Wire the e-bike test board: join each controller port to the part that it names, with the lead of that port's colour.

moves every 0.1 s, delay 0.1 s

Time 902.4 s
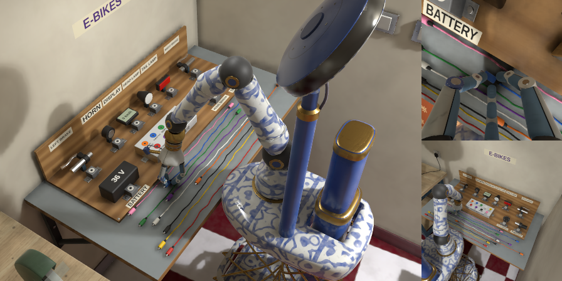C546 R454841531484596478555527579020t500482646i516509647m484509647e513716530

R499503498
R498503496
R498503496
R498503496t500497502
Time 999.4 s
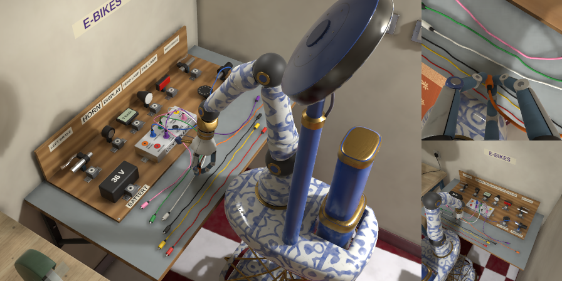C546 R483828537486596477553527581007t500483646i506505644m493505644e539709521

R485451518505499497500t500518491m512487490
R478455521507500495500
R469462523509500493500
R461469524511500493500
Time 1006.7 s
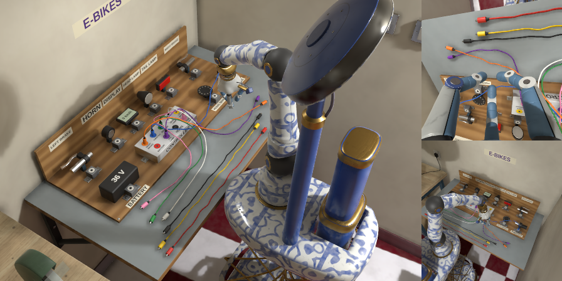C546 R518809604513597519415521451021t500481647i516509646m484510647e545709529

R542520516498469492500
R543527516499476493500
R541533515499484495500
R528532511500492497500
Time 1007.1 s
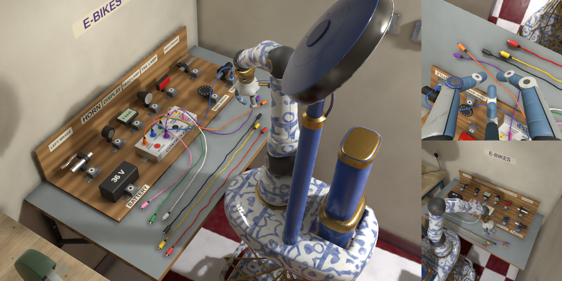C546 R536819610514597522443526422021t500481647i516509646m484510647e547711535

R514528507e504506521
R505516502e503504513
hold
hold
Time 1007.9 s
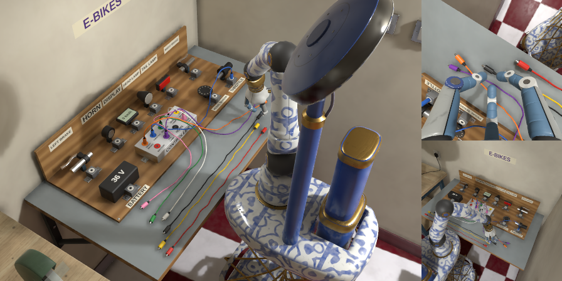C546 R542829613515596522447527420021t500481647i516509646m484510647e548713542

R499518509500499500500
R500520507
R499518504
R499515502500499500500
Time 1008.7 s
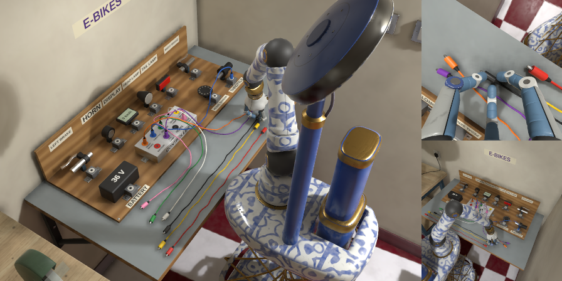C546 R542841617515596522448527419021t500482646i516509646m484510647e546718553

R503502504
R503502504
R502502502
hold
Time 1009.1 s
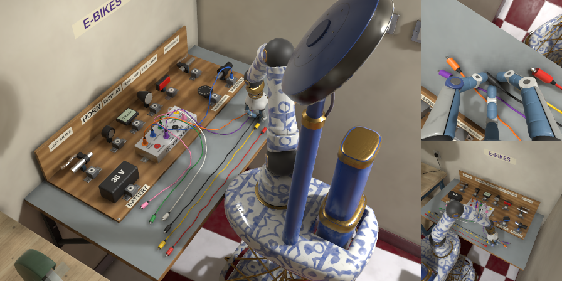C546 R543842618515596523448527419020t500483646i516509646m484510647e546718554

Rt500498502
hold
hold
hold
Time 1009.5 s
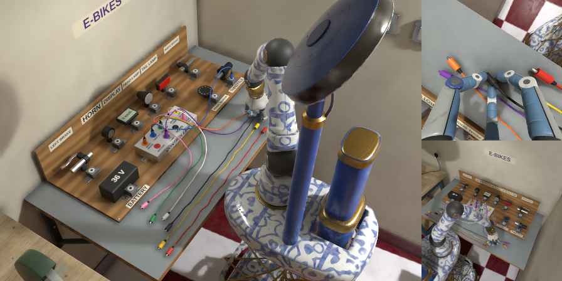C546 R543841618515596523448527419021t500481647i516509646m484510647e546718554

hold
Rt500501500m501499500
Ri496498501m504497500
Ri496498500m505497500
Ri495498500m505497500
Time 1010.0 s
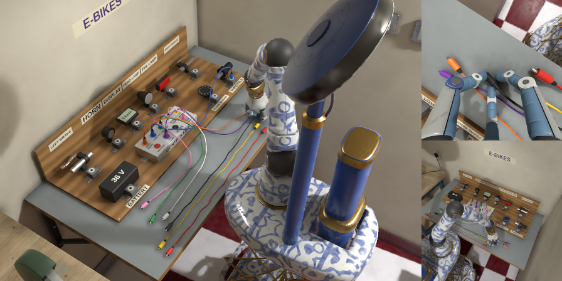C546 R543842619515596523448527419017t500481647i514508647m487508647e546718554

Rt500502499m503498499
Rt500506498i495497498m505497497
Rt500507497i493496496m507496495
hold
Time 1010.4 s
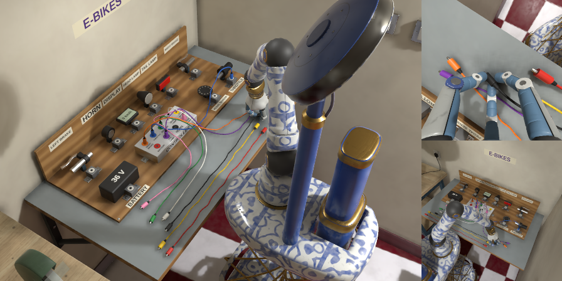C546 R543842619515596523448527419014t500482647i512507647m488507647e546718554

R500500499t500507497i493496496m507496496
Rt500508497i492495495m509495495
hold
Rt500509496i490494494m511494494
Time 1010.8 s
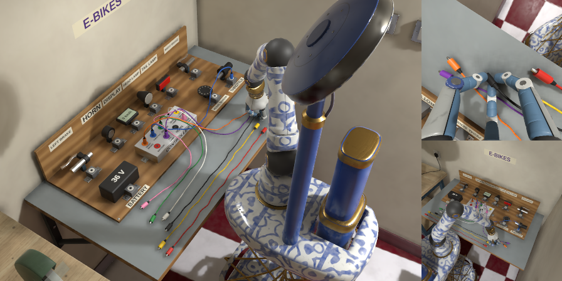C546 R543841618515596523448527419013t500483646i511507646m489507646e546718553

hold
R500499500
R500497500
R500496500t500509497i489493494m511493494
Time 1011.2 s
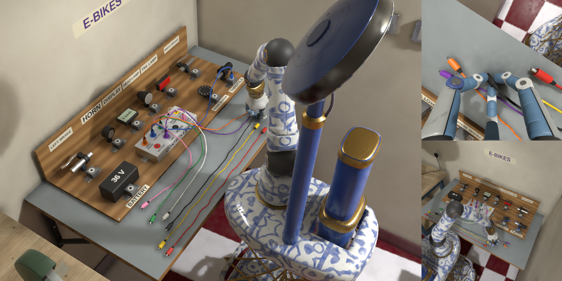C546 R543841618515596523448527419011t500485645i511506645m489507646e547718553

R500495500
hold
hold
Ri490496495
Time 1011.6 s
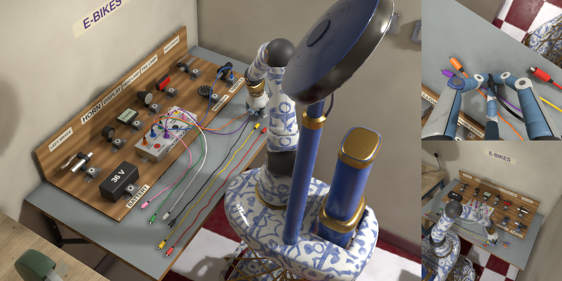C546 R543840618515596522448527419009t500485646i510505645m490506646e547717552

R500499500
Rt500508496i490496494m510493493
R499490499t500513493i484492490m516489489
R497476497t500515492i482491488m518488487
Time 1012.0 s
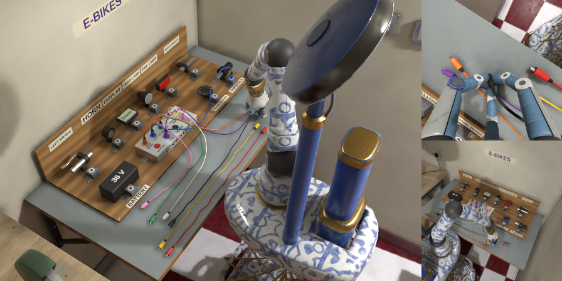C546 R543838618515596522448527419009t500485646i510505645m490506645e547717551

R492463494
R485455491499501501500
R476454488497503503500
R469457485496504505500
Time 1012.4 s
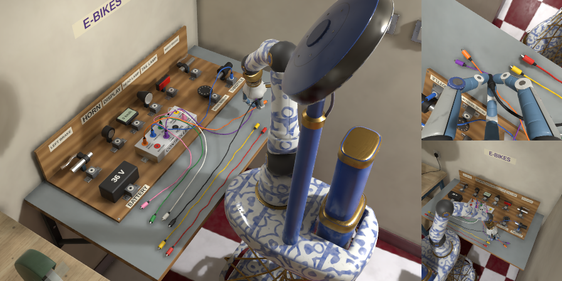C546 R536820614513597521446525419008t500486646i510505645m490506645e548711538

R463462485494505507500
R458467485492507508500
R454474486492507508500
R450480486491507508500
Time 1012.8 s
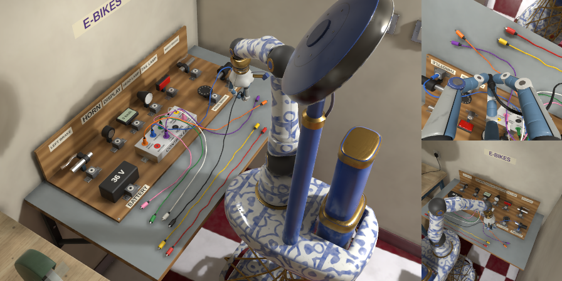C546 R519806608505599511437512423008t500486646i510505645m490506645e547710533

R448485487491508509500
R447489489490508509500
R446494489490508508500
R445498489491508508500
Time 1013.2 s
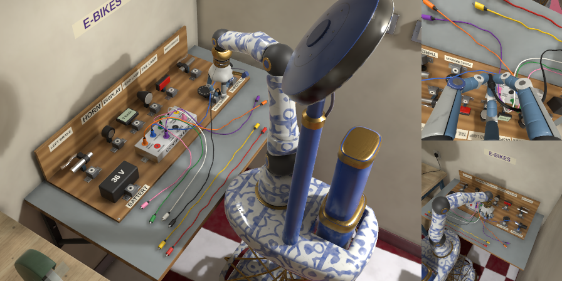C546 R496800602494600498428494430008t500486646i510505645m490506645e543712539

R444501488491507507500
R445503487492506506500
R446506487493505505500
R448509485495504504500i482492489m518488488
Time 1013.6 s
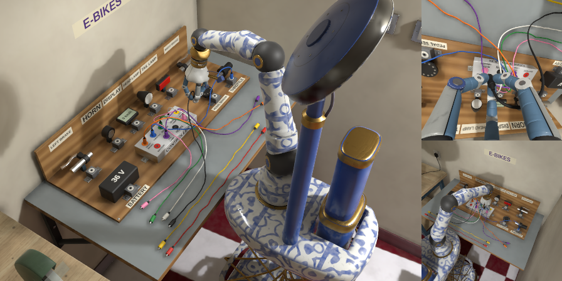C546 R472801597485598488423481439008t500486646i510505645m490506645e535716547

R457512486497502503500
R469515489
R483511494
R494505498
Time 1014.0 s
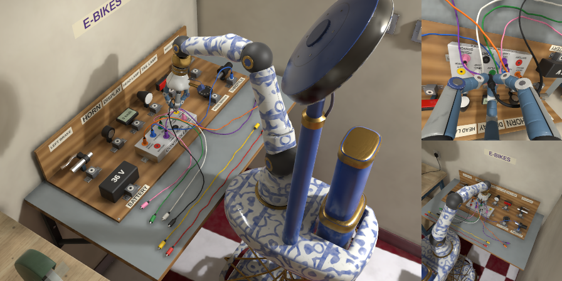C546 R458806592483597485423478441008t500486646i509505645m490506645e529720552

hold
R501500500
hold
R501505500
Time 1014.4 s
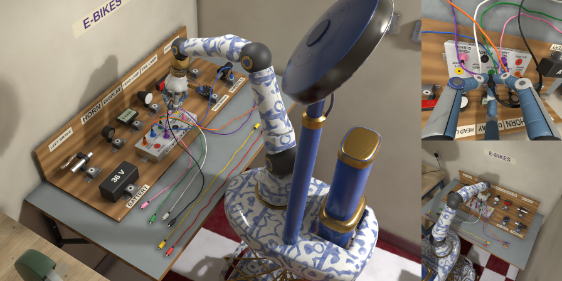C546 R458807592483597485423477441008t500486646i509505645m490506645e529720552

R501512500
R501520500
R501525500
R501527500t500515492i482490488m519489487
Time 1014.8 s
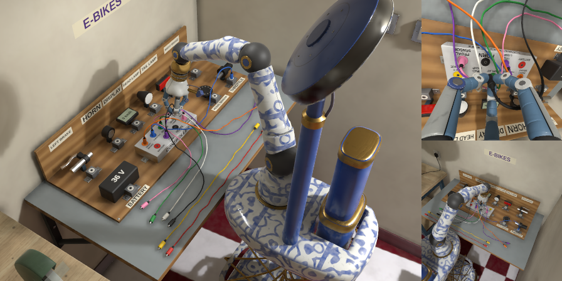C546 R458815592483597485423477441008t500486646i509505645m490506645e528722554

R500528500
R500523499500500499500
R500515499
R500509500
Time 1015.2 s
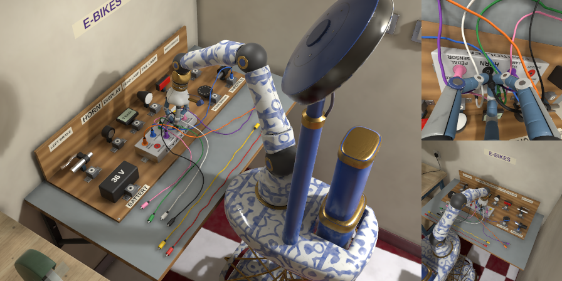C546 R458824592483597485422478441008t500486646i510505645m490506645e526724557

R500506500
R500506500
R500506500
R500505500
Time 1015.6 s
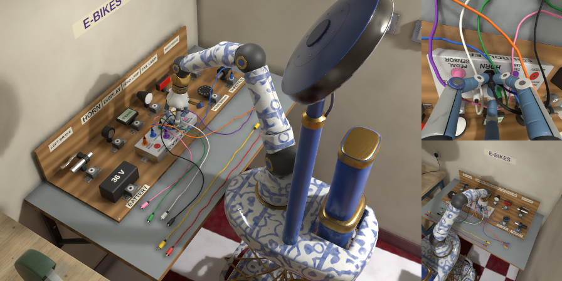C546 R458827592483597485423478441008t500486645i510505645m491506645e525725558

hold
hold
hold
hold
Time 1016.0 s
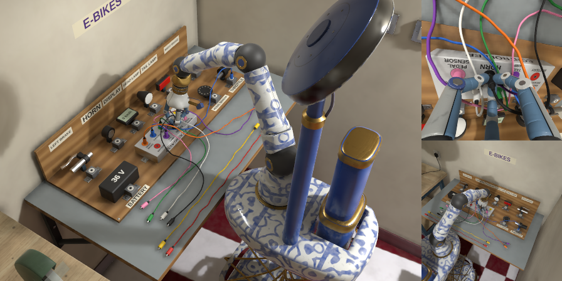C546 R458827592483597485423478441008t500486645i510505645m491507645e525725558

R500506500t500517490i478488485m522486484
R500510500t500521487i474485480m526484479
R500512500t500522487i473485479m527483478
R500514500
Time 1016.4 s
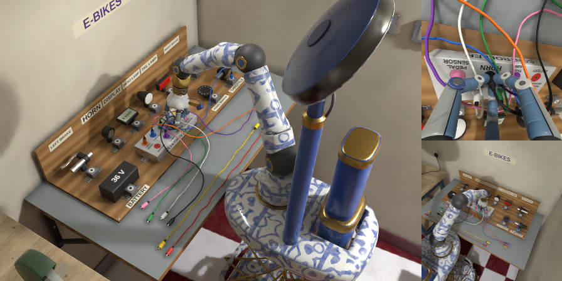C546 R458828592483597485423478441007t500487644i509506645m492507645e525726558

R500513500
hold
hold
hold
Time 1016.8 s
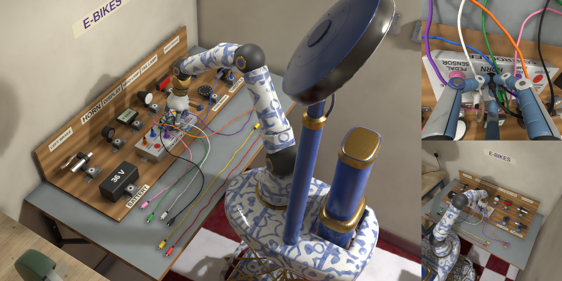C546 R458829592483597486423478441007t500488644i509506644m492509645e525726559

R500509499
R500506499t500518490i477485482m523483481
R500501499t500509496i488492492m512489492
R500499500t500498501i502500500m498497500
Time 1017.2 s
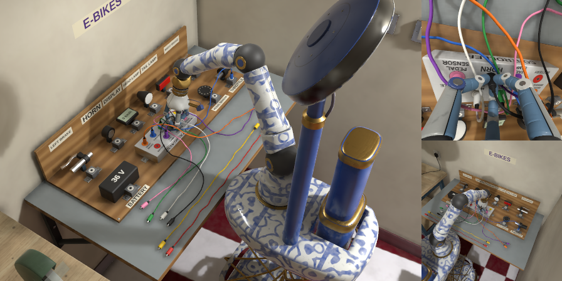C546 R458829592483598485422478441008t500487644i509506644m491509645e525726558

Rt500494502i507503502m493501502
R502492501t500494502i507503502m492501501
R505478502t500495502i507503502m493501501
R511464504501500500500t500498501i505502502m496500501
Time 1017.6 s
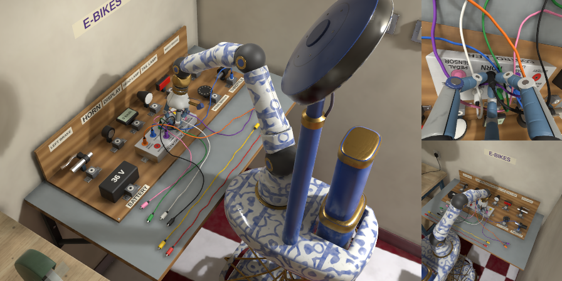C546 R459825592483598485423478441021t500481647i516509646m484509646e526724557

R519454505502499499500t500501500i501500501m500500501
R530454506504497497500i499499500m501500500
R542463505506495495500
R551475504508494493500
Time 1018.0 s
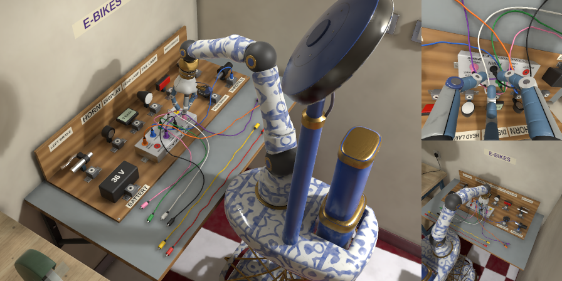C546 R472807595487599491424484436022t500482647i517509647m484509647e535716547

R557486504509494492500
R559495504509493491500
R560501504509493491500
R560506504509493490500
